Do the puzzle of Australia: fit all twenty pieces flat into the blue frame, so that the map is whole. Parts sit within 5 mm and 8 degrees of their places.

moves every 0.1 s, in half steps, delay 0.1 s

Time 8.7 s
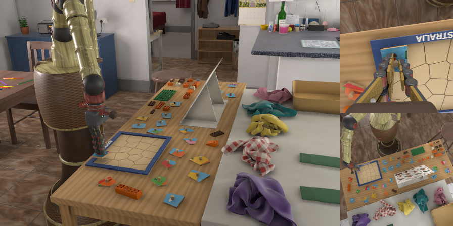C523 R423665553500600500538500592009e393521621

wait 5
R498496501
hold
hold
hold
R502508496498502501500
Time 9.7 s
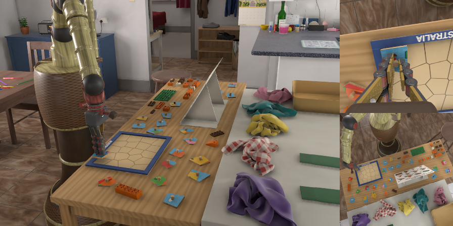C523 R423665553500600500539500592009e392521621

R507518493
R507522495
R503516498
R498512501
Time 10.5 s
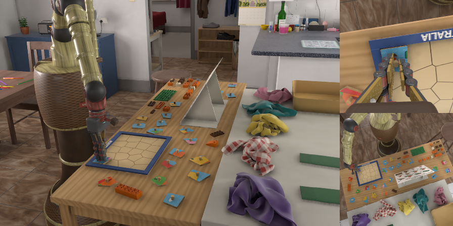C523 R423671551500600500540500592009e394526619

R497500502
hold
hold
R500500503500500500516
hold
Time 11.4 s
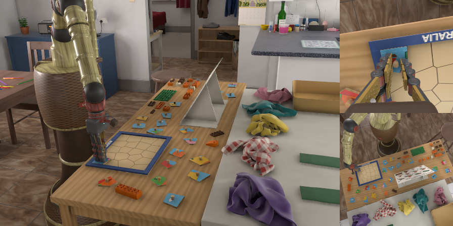C523 R423672551500600500540500592021e394527618

hold
hold
hold
R500476503
R502454503
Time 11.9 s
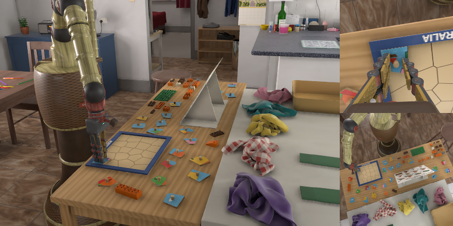C523 R423672551500600500540500592026e393527618

R511432505500498500500
R521428512500494500500
R544444521500488500500
R566468532501482502500
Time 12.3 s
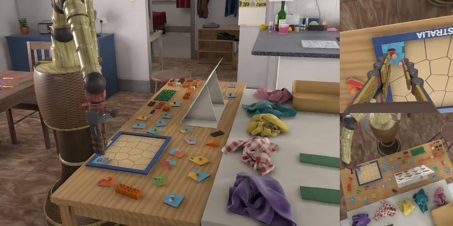C523 R425661552500600499538500592026e393519622

R592488540501478502500
R609494548500478500500
R618498554500476500500
R621498557500476500500
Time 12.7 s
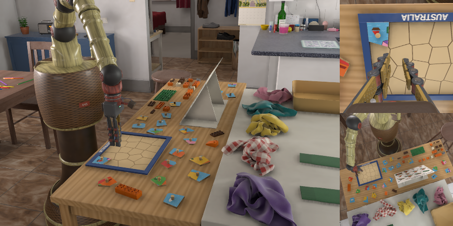C523 R442657559499600500525501597026e402518627

R621496557502476499500
R620496555502476499500
R620496552500476497500
R620500555500476497500
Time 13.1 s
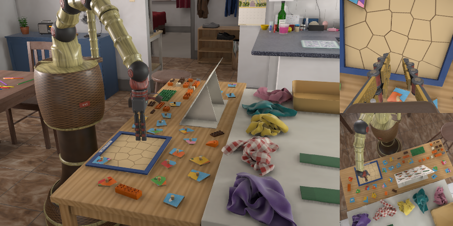C523 R467657571499600500508500600026e416521634

R621498554500476497500
R620500555499476498500
R617508555499478498500
R612516551500478497500
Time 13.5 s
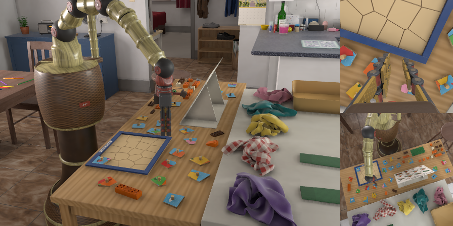C523 R493658582499600500491500600026e429529641

R596520543502478499500
R576522535502480499500
R549518524500484497500
R529510516500490497500
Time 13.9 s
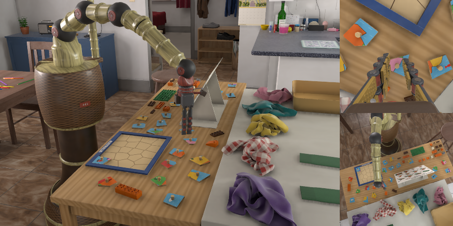C523 R514663591498600500476500597026e440542646

R512500506
hold
R496498501
R496498501499500498500
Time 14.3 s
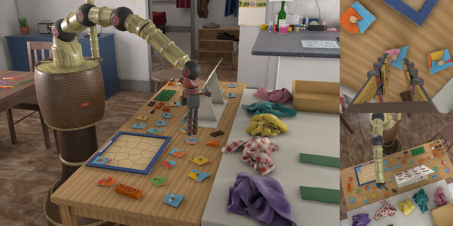C523 R518664593499600500471500596026e442545647

hold
hold
hold
hold
R494494499
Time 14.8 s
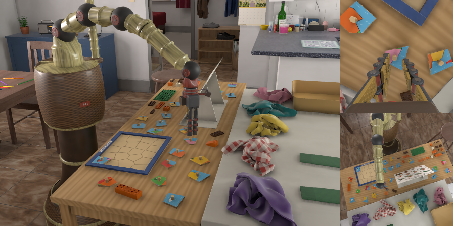C523 R518665593499600500471500596026e442545647

hold
hold
hold
R496512498
R495530496
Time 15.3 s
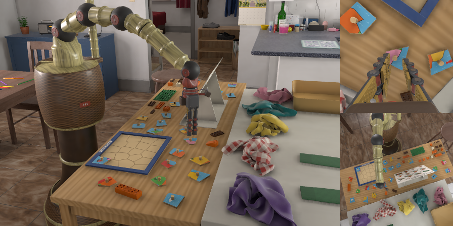C523 R518665593500600500471500596026e442545647

R495540496
R496532498500500500475
R496520501
R496506501
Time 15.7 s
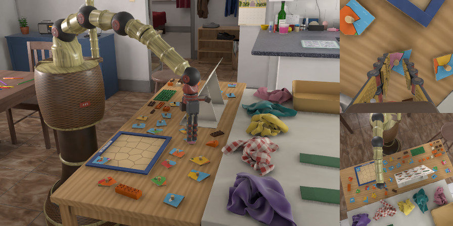C523 R518672592499600500471500596026e442551646

R496498501
hold
hold
hold
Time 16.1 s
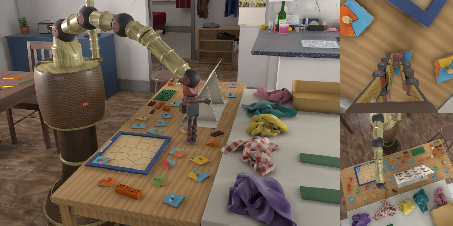C523 R517673592499600500471500596011e442552646

R498474501
R496450501499498498500
R490422497499490498500
R477418492502476499500
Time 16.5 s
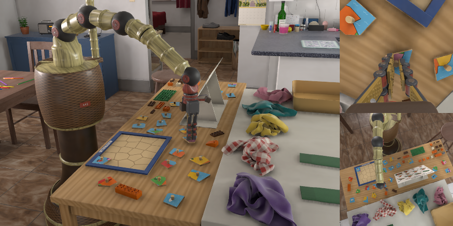C523 R518669592500600499471500596009e442548646

R461434479503452500500
R441464468501432502500
R420488459501416502500
R407492451500408500500
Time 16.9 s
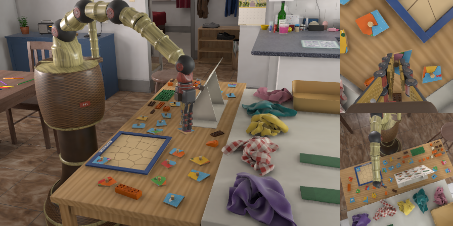C523 R510657588500600500443500582009e437536645

R396494446501404502500
R392494447501404502500
R392494444501404502500
R392496444500402500500
